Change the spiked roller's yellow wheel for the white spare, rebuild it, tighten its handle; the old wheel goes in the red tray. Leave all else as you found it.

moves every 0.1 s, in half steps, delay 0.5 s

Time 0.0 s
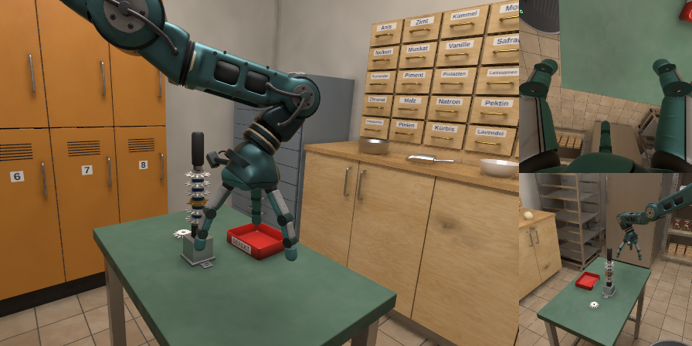C513 R499555373500600500593500537148t500416653i573542653m427542653e456473366

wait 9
R501500501
R512496511501506496500t500506500i495497500m505497500
R523490522504516490500t500512500i490494500m510494500
R534476534504540487500t500511500i490494500m510494500
R538462541502566489500t500509500i491495500m509495500
R538450544500588492500t500506500i491495500m509495500
R530446541500596494500t500505500i491495500m509495500
R525442540500600497500t500505500i491495500m509495500
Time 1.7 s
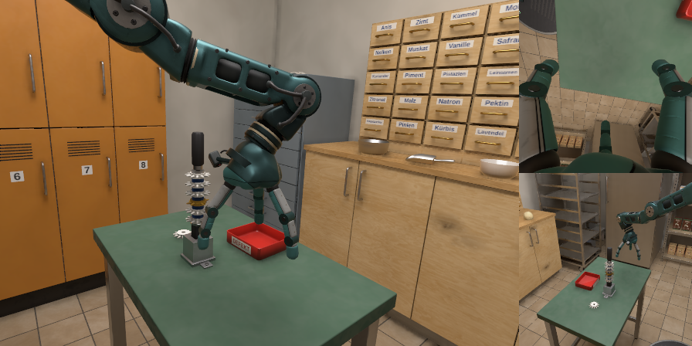C513 R501554374502600501594498534144t500419653i570540653m430540653e457471366

R520442538503600500500t500507500i491495500m509495500
R518442536503602500500t500508500i491495500m509495500
R515442533503602503500t500508500i490494500m510494500
R514440535504602504500t500508499i490494499m510494499
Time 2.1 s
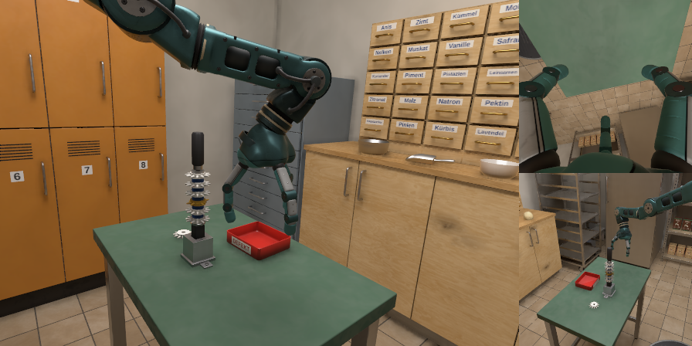C513 R509546382509600498598490485117t500432653i557533653m443533653e459467367

R514438535506600503500t500508500i490494495m510494495
R511438535507600501500t500508500i490494490m510494490
R510436536508600500500t500509500i489494485m511494485
R507436537507596498500t500512494i494497491m506497491
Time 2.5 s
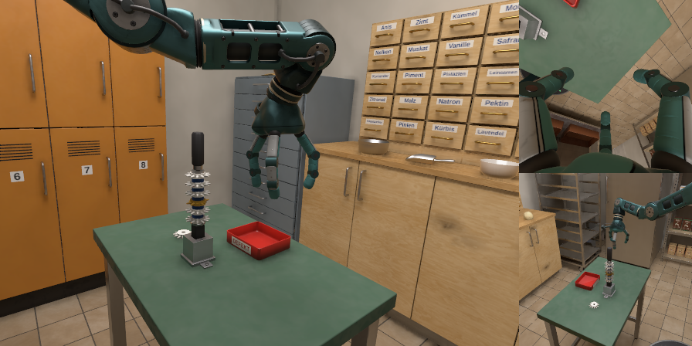C513 R513534390507600493564490424095t500440653i547527653m453527653e457472366

R507440537507588498500t500512490i497498494m503498494
R505452530507566498500t500511487i498499498m502499498
R502466521504542498500t500510493i496498497m504498497
R499482510501520499500t500513498i487492492m513492492
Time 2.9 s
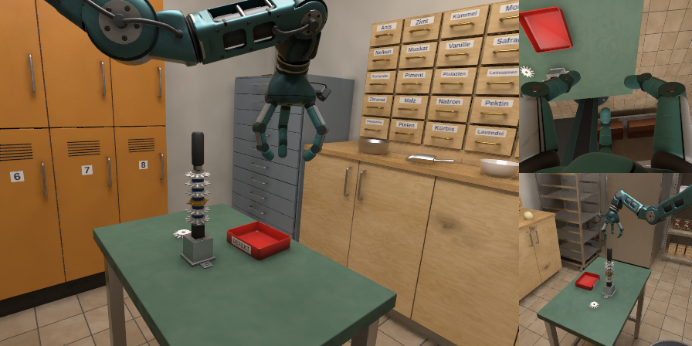C513 R516521398500600495498495400068t500450653i533519646m467519646e453476367

R500494503t500498501i500500499m500500499
Rt500498496
R500502500500500500500t500496496
R500500500i503502502m497502502 B499500501
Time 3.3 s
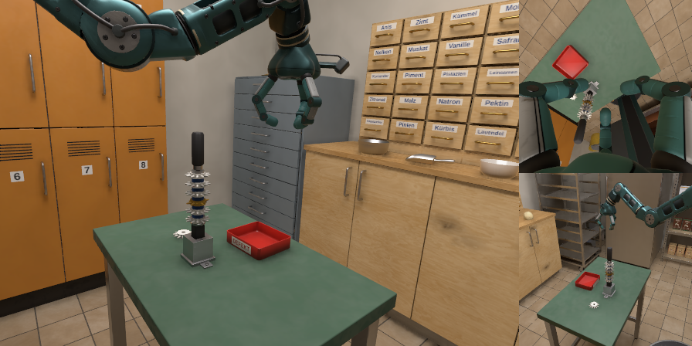C513 R517510405500600500446500416049t500465641i528516637m472516637e450478371

Rt500500499 B491500510
B477499527
R494498500 B461498547
R486492500 B450497559
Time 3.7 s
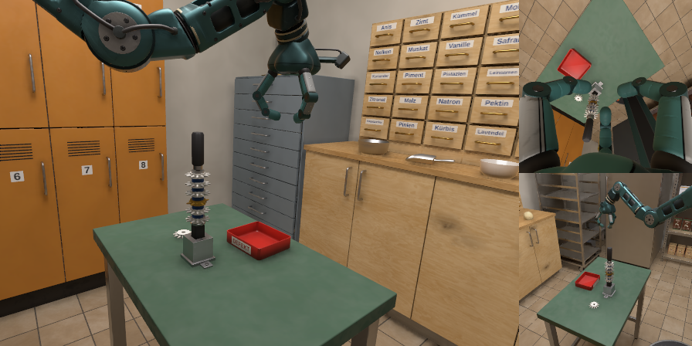C513 R517508405500600500441500419043t500468639i525514635m475514635e450478372

R483490499 B446497562
B449497558
B459498547
B474499530
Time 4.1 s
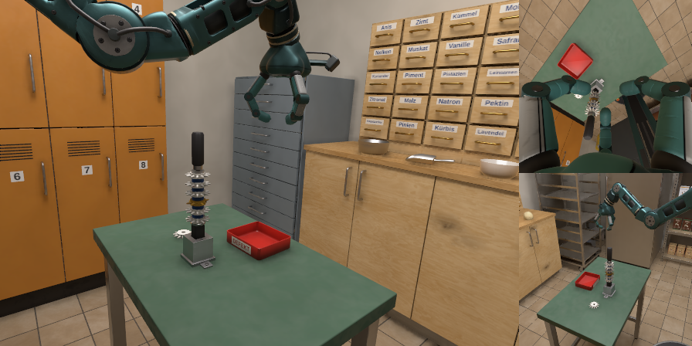C513 R510510411499600500445500416046t500468637i527516637m473516637e445478373

R516508502
R515508502
hold
hold
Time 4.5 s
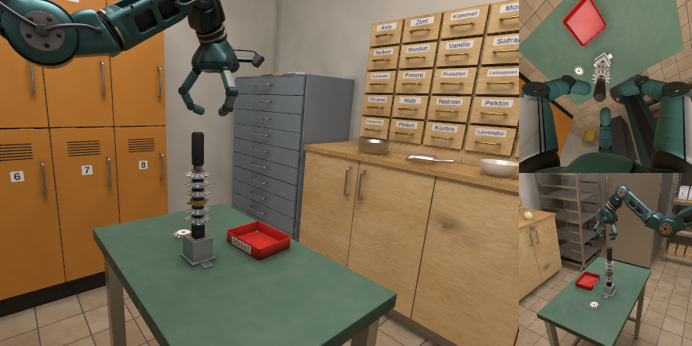C513 R474507424501600500460501408046t500468637i527516637m473516637e420478377

hold
hold
R496498498
hold
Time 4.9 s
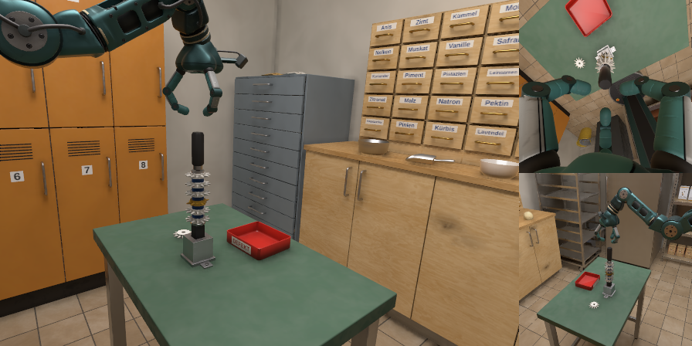C513 R469509426500600500463500407046t500468637i527516637m473516637e412478377

hold
hold
hold
hold
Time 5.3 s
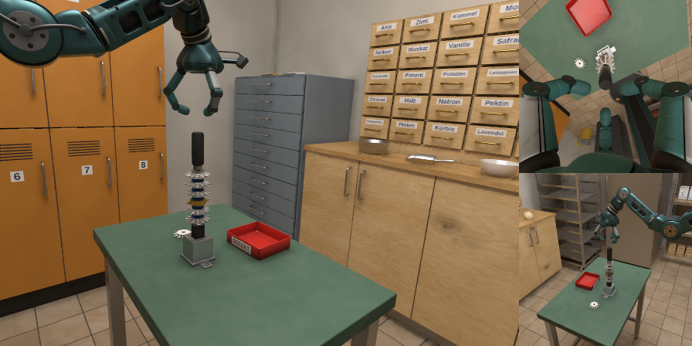C513 R469508426500600500463500407046t500468637i527516637m473516637e413478377

hold
hold
hold
R500504500
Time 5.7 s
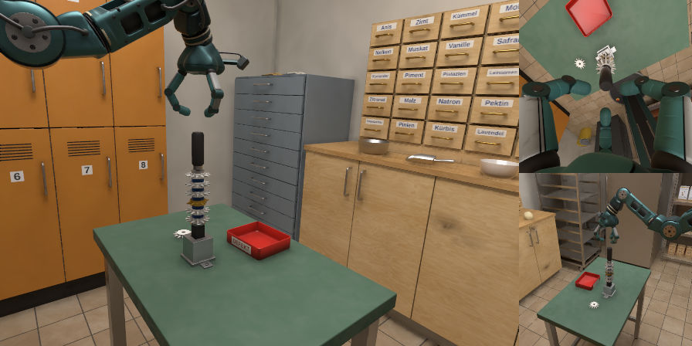C513 R469509426500600500464500407046t500468637i527516637m473516637e412478377

R495516496494498502500
R490534492489496505500
R490554495483496506500
R493572497478498507500
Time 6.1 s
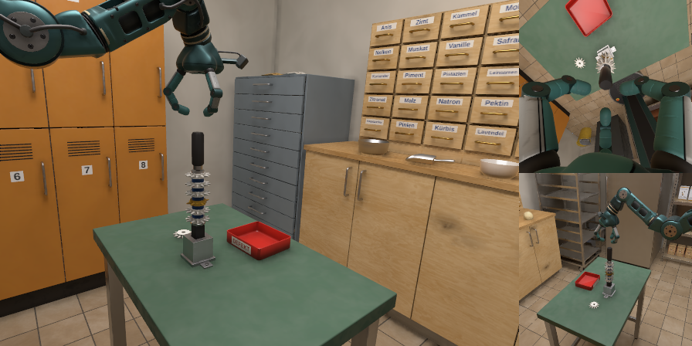C513 R469508426500600500464500407046t500468637i527516637m473516637e412478377

R498582501475500509500
R502586503475500509500t500502500i498499500m502499500
R502572503479500508500t500502499i496498498m504498498
R498554501484500505500t500509496i487493493m513493493
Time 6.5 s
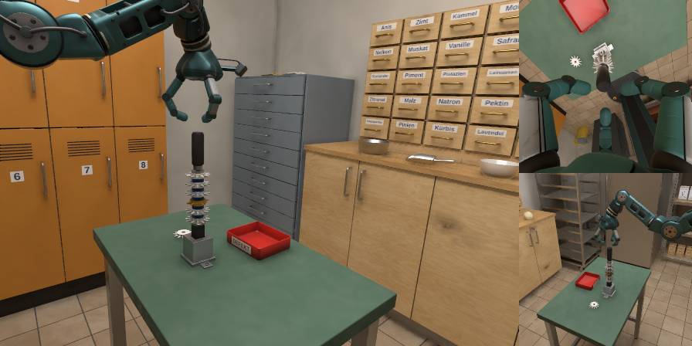C513 R468513425498600495465495406046t500468637i527516637m473516637e412479377

R499528498t500502500i499499500m501499500
hold
R500500500500500500500
R500500500t500501501i499499502m501499502
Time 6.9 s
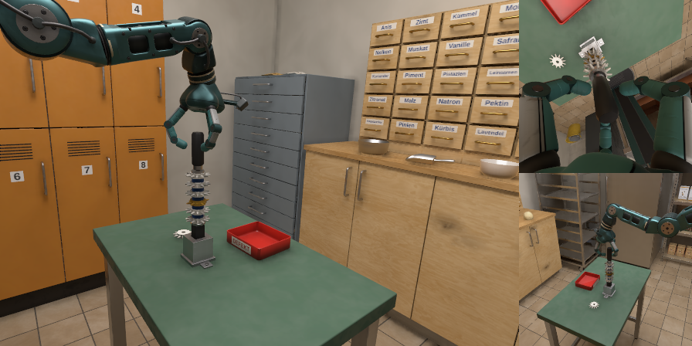C513 R467530425492597477467476409044t500469637i526515637m474515637e413475381

Rt500504500i496498500m504498500
Rt500505500i496498500m504498500
Rt500502499i497498498m503498498
Rt500508495i489494493m511494493
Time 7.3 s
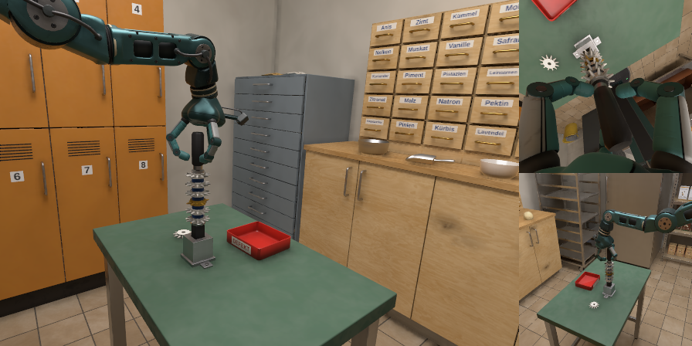C513 R467535424490596473467471410037t500472636i523513636m477513636e415470384

Rt500514491i481489486m519489486
Rt500515491i482490487m518490487
Rt500511494i487493492m513492491
Rt500512493i486492491m515491490
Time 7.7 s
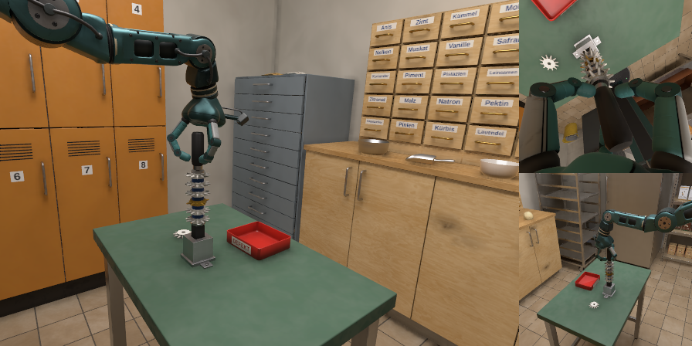C513 R467535425490596472467470410031t500476636i520512636m480512636e415469385

Rt500519487i479488482m522487481
R499500498498498501500t500520486i477487480m524486479
Ri477487479
hold
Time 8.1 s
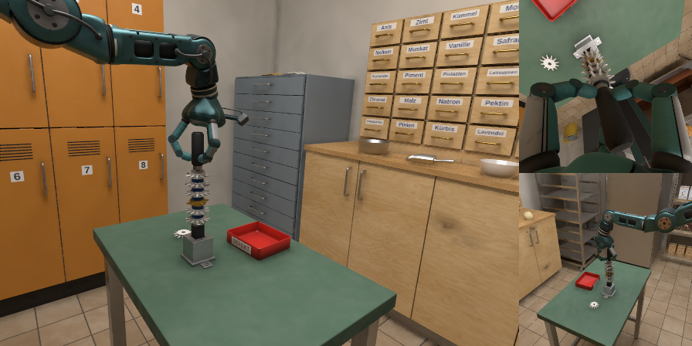C513 R467535425490596473467471410024t500477635i516509634m483510634e415469385

hold
hold
hold
R497498495
hold
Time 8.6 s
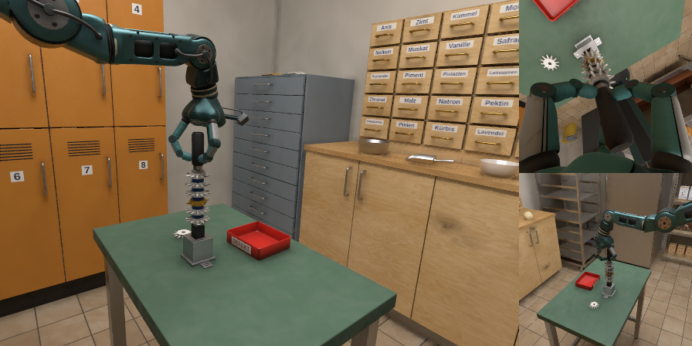C513 R467535425490596473468471410024t500478635i516509634m483510635e415469385

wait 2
R499500498497478499500
R499500498497450499500
R498498497497416502500
R498498497497392502500
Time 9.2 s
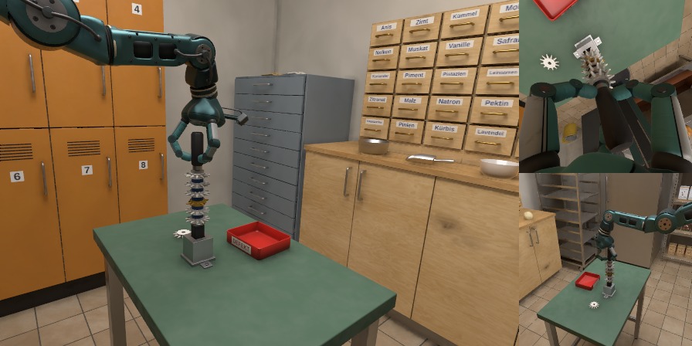C513 R467535424490596473468471410024t500478635i516509634m483510635e415470384

R498498497497380502500
R500498496498378501500t500519487i479487482m522486480
R501498497498376501500t500515489i483490486m518488484
R502500499497378499500t500513491i486491489m516490487
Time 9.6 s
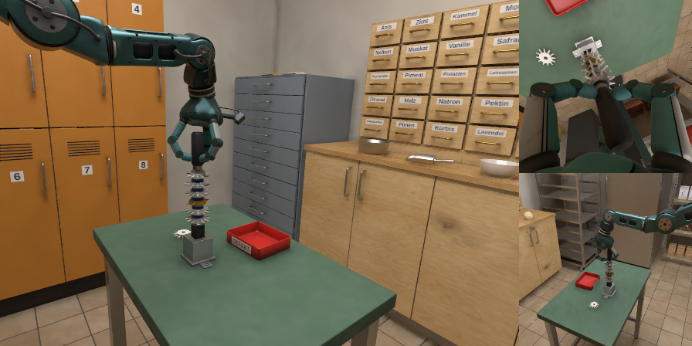C513 R468535425497596472488471405024t500478635i516509634m483510635e414470384

R502500499496378500500t500511493i488492491m514491490
R502498499496378500500i489493492m512491491
R500500500497380499500t500510494m512492491
R501500502499380498500i490493493m512491491
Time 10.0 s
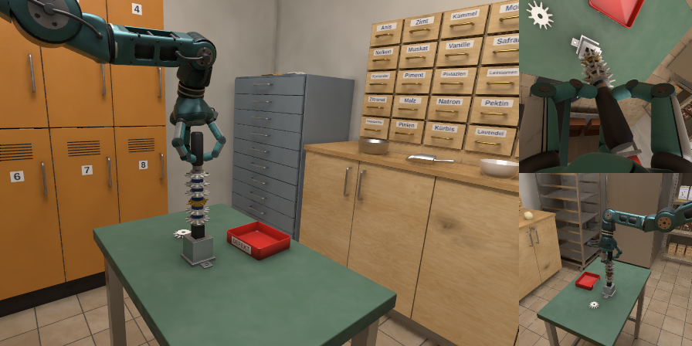C513 R468535425520596479563471428024t500478635i516509634m483510635e415469384

R499500503498380501500i490493493m512491491
R499500503498378501500i489493492m512491490
R499500503499378498500t500511493i489493492m512491490
R499500503499380498500i489493492m512491490
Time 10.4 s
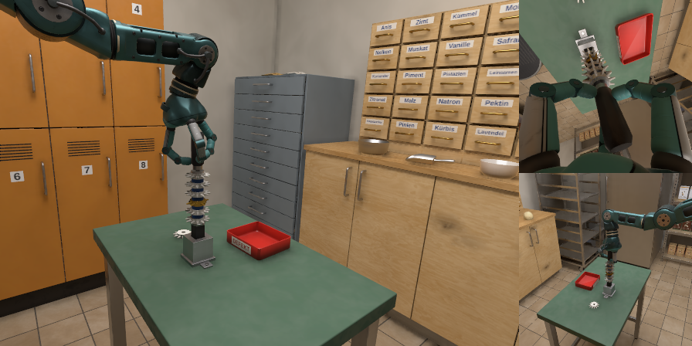C513 R469535425529596501596471502024t500477635i516509634m483510635e416466385

R497500502500380500500i489493492m512491490
R497498502500378500500i489492492m513490490
R498498501500380500500t500512493i488492492m513490490
R498500501500380500500m513490490
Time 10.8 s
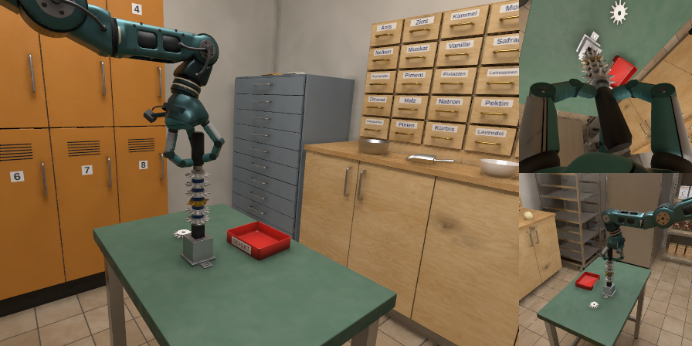C513 R468535426518596522562471573024t500477635i516509634m483510635e417465386

R498498501500380500500i488492491m513490490
R497498499502380499500i488492491m513490490
R497500499502380499500i489492492m512490491
R499500498500384500500t500511493i489492492m512490491
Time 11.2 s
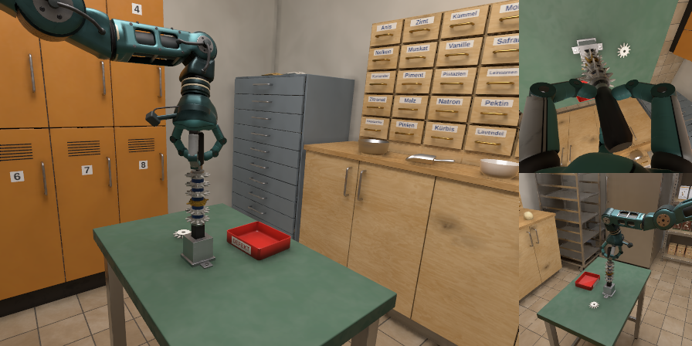C513 R467535426495596529485471594024t500477635i516509634m483510635e416466386

R499500498500404500500i489492492m512490491
R499500498501428502500t500509495i492494494m509492493
R499500498501460502500t500503498i497498498m503497498
R499500498501488502500t500499500i500500501m500500501
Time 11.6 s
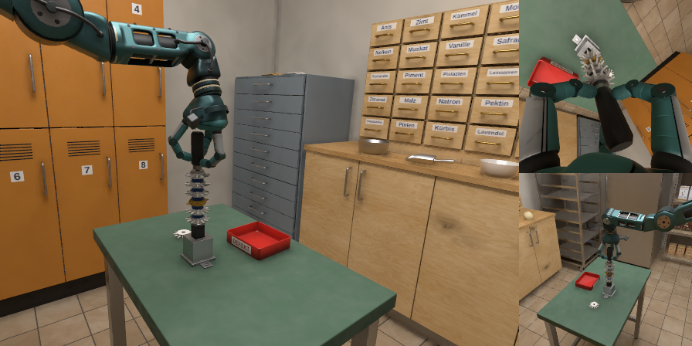C513 R467535426475596515418471550024t500477635i516509635m483510635e415468386

R499500498500522500500i501500500m499500500
R499500498500550500500t500498500i501501500m499501500
R497500499500582500500t500497500i502501499m498501499
R500500500500606500500t500495500i503502500m497502500
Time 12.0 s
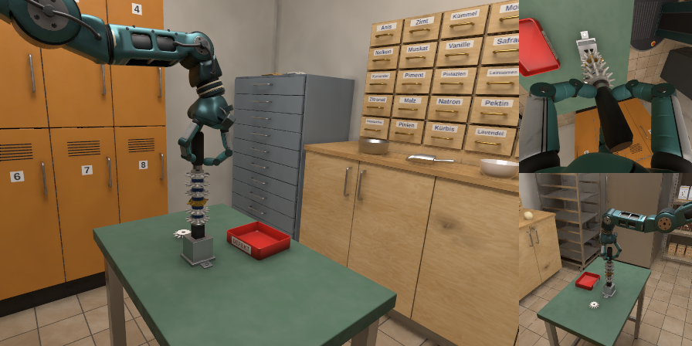C513 R466535425471596497405471493024t500477636i516509635m483510635e414469385

R501500502500618500500m497502500
R501500502500620500500t500499500i503502500
R501500502500620500500i503502500
R503498501500620500500i503501501m499501501
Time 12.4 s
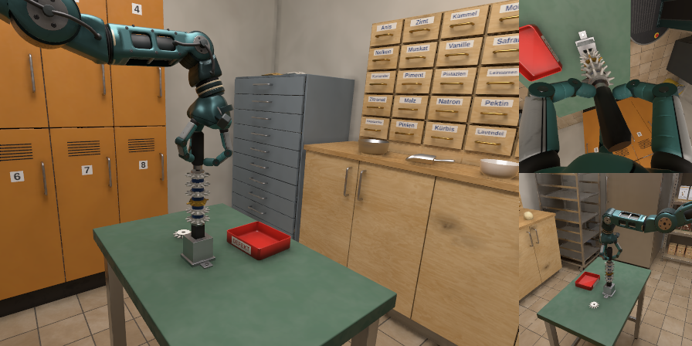C513 R466535425471596503405471513028t500475636i518510635m481511635e414469385

R503498501500620500500t500501501
R502500499500622500500m499501501
R502500499500620500500
R502498499500620500500
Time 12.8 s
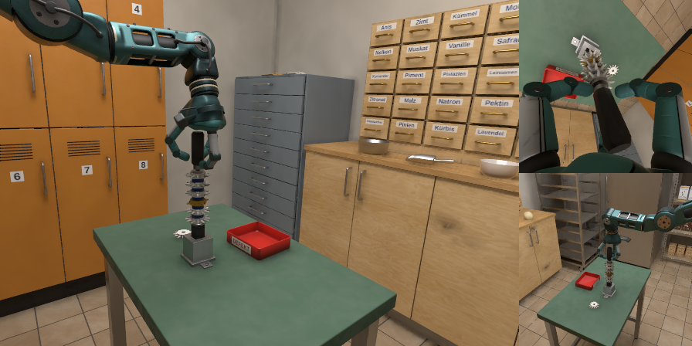C513 R467535426483596524446471579035t500472636i521512635m478513635e415468386

R502498499500620500500
R502500499500620500500
R501500497500620500500
R502500496500622500500
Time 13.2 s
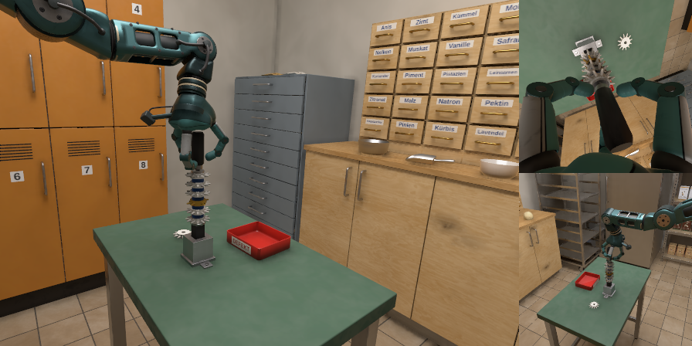C513 R468535426508596528525471592037t500473636i523513636m477513636e416466386

R502500496500622500500
R501500497500622500500
R501500497502620499500
R499500498502620499500
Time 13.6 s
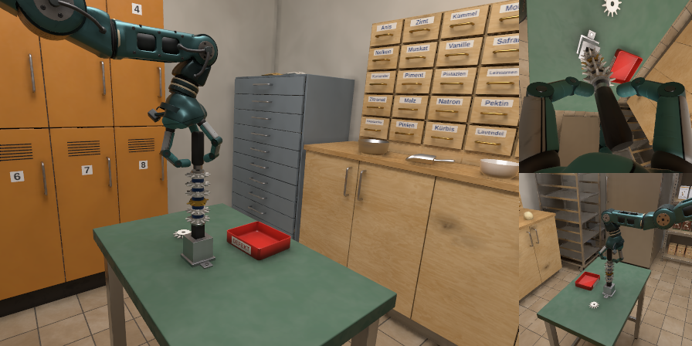C513 R468535426526596513586471542037t500473637i523513636m477513636e416466386

R499500498500620500500
R498500497500620500500
R499500498502620499500
R499502498502616499500t500503500i498499500m502499500
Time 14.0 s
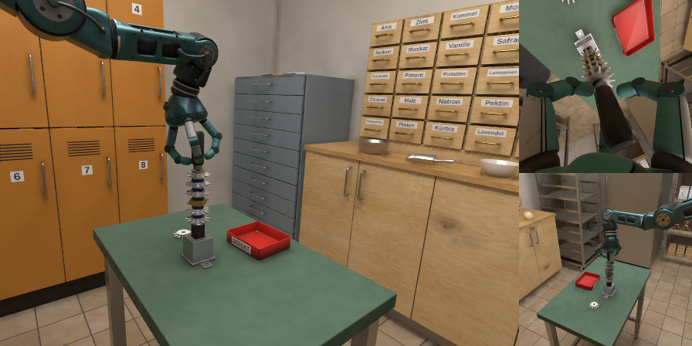C513 R468535425527596488588470462037t500473637i523513636m477513636e416466386

R500500500502598499500t500503499i497498499m503498499
R498500501500572500500t500509496i489494494m511494494
R497500499500538500500t500514491i482490487m518489487
R497500499499514498500t500520487i477487480m524486479
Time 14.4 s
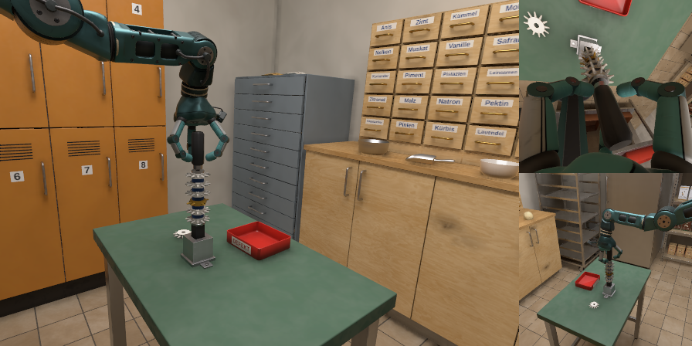C513 R468535424508595471528470409037t500473637i523513636m477513636e416468385

Rt500519487i478487481m522487481
hold
R499498498498500501500
Rt500518487i479488482m521488482
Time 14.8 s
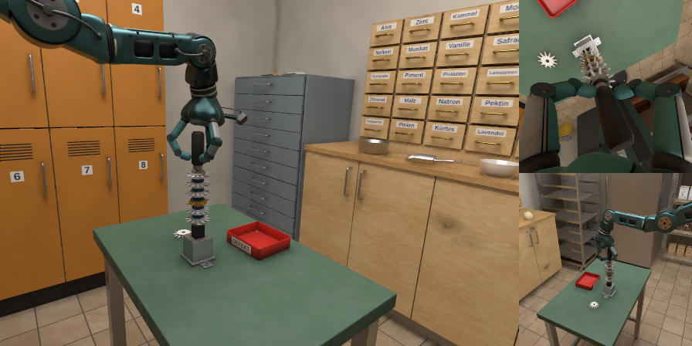C513 R467535424490596472469471410026t500477635i518510634m482510634e415469384

Rt500516488i481489484m519489484
R498498497498496501500t500514490i483490487m517490487
R498498497498476501500t500513491i485491488m515491488
R499498498498448501500t500512492i486491489m514491489
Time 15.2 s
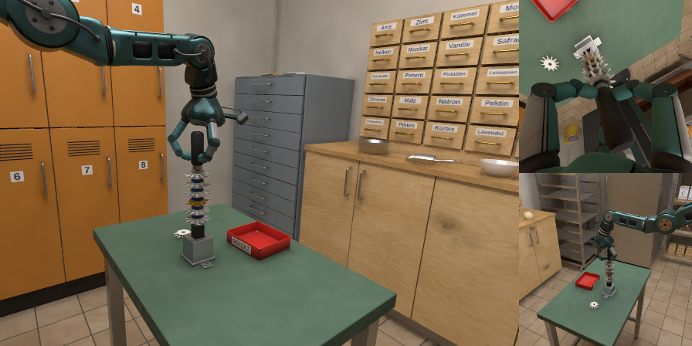C513 R467535424491596473466471410024t500478635i517510634m483510634e414471384

R499498498497418502500i486492490m514492490
R501498497498394501500i487492490m513492490
R501498497498382501500t500508495i491494494m509494494
R502498499498380501500
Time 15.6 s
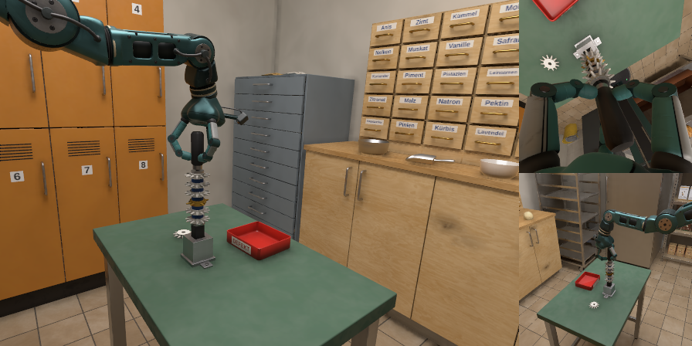C513 R467535424491596473469471409024t500478635i517510634m483510634e414471384

R500500500498380501500t500510494i489493492m511493492
R500500500498380501500t500511493i488492491m513492491
R500498500498380501500t500512492i486492489m514491489
R501498502498380501500
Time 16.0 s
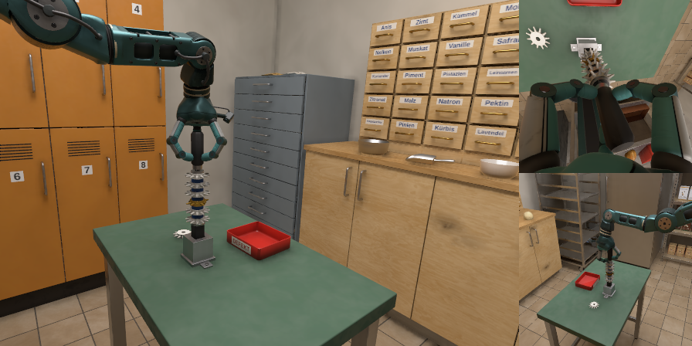C513 R468535424509596472528471408024t500478635i517510634m483510634e415470384

R501498502500378500500
R501498502499378498500
R501498502499380498500
R499498503499380498500t500513492i485491489m515491489
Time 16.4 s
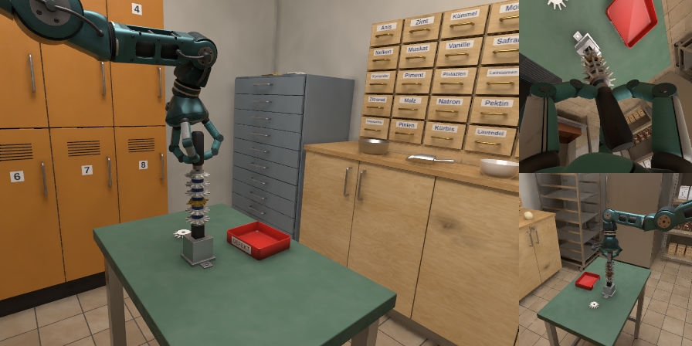C513 R468535425527596488587471461024t500478635i517510634m483510634e416468385

R499498503500380500500
R498498504500380500500
R499498503499380498500
R497498502499378498500
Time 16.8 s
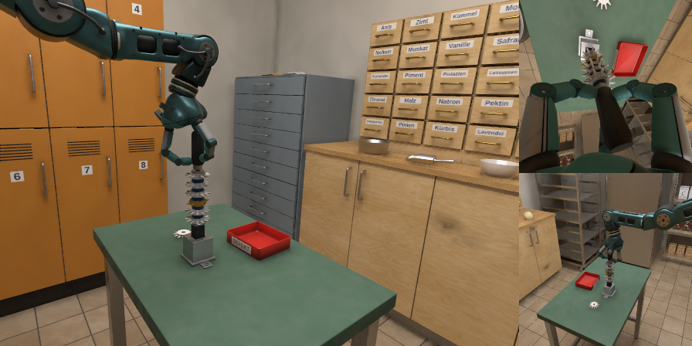C513 R468535425526596513586471541024t500478635i517510634m483510634e416466385

R497498502500378500500i486491489m514491489
R498498501500380500500i487491490m514491490
R497498499500380500500
R497498499500380500500t500512492i487491490m513491491
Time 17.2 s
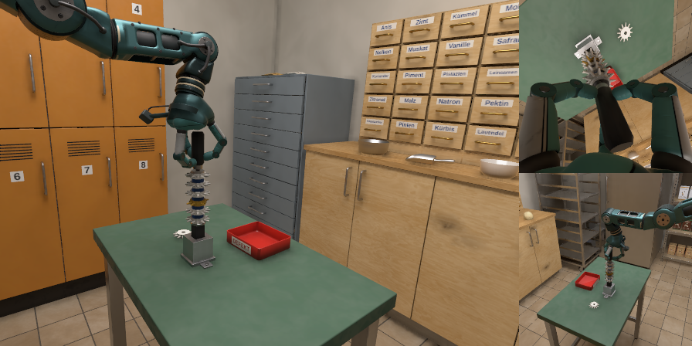C513 R468535426507596528526471592024t500478635i517510634m483510634e416466386

R497498499501378502500
R499498498501384502500i487491490m512492491
R498498497502404499500i488491490m512492491
R498498497502430499500t500509494i490493493m510493493
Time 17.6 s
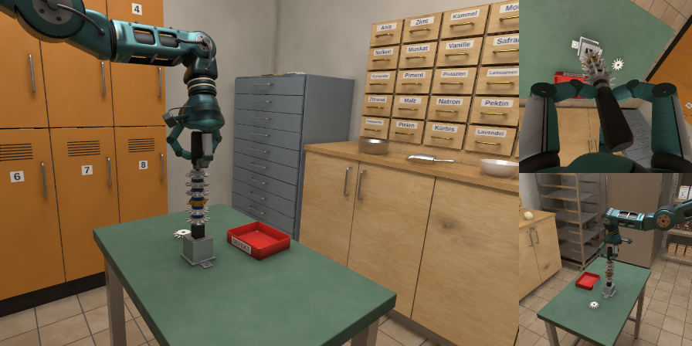C513 R467535426484596524447471580024t500478635i517510634m483510634e416467386

R498498497501460502500t500503498i496498498m504498498
R499500498501488502500t500499500i500500501m500500501
R499500498500520500500t500499500i501500500m499500500
R499500498500550500500t500498500i501501500m499501500
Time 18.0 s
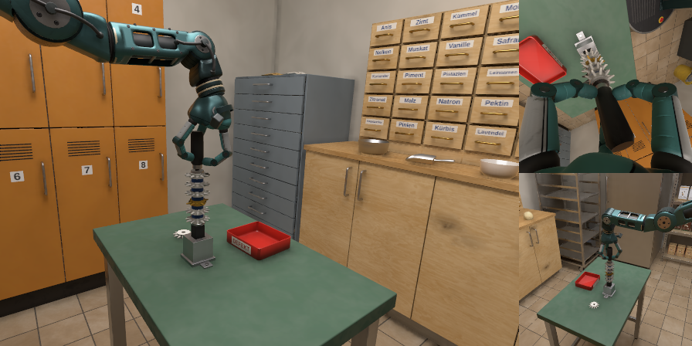C513 R467535426471596503405471514024t500478635i517510634m483510634e415468386

R497500499501582502500t500497500i502501499m498501499
R500500500501606502500t500495500i503502499m497502499
R501500502500618500500
R501500502499622498500t500498500
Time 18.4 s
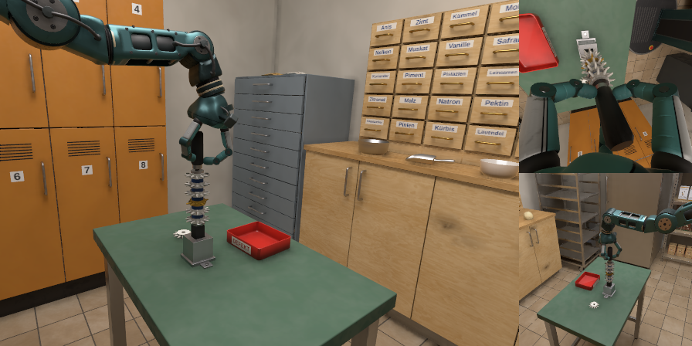C513 R466535425471596498405471492026t500477635i518510635m482510635e414470385

R501500502500622500500
R501500502500620500500i501501501m499500501
R503498501500620500500t500501501i502501502m499501502
R503500501500620500500
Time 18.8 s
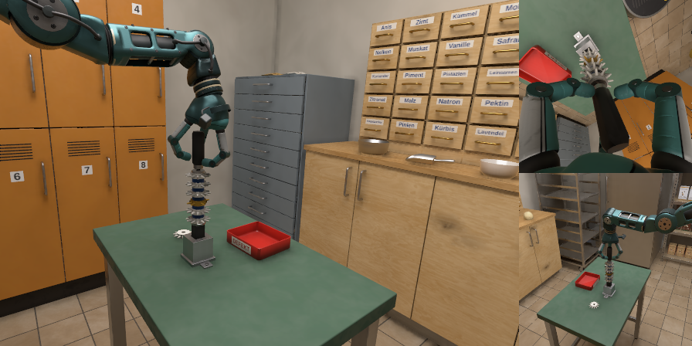C513 R466535426475596515418470548032t500473635i520512634m480512634e414470385

R502500499500620500500m499501502
R502500499500620500500i501501501
R502498499500620500500
R503498498500620500500
